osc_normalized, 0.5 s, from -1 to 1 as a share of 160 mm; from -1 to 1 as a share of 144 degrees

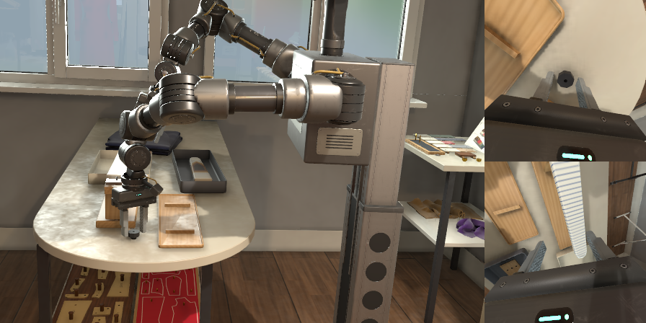R 587 -184 219, 34 5 -94, 94 7 34, 79. L 573 140 25, 0 0 -100, 80 59 0, 44. Base. Camera 384 1603 614, -6 -97 -25, -100 5 6

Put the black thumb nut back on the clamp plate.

[0.000, 0.000, 0.000, 0.000, 0.000, 0.000, -0.44, 0.003, -0.001, -0.035, 0.000, 0.000, 0.000, 0.66, 0.000, 0.000, 0.000]
